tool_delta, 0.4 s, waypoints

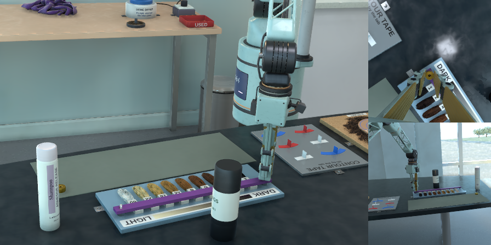R 276 779 1528, 0 100 0, -26 0 -97, 26. Camera 839, 2 39 92, 100 -5 0

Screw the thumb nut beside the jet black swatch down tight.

R500499500500500575496
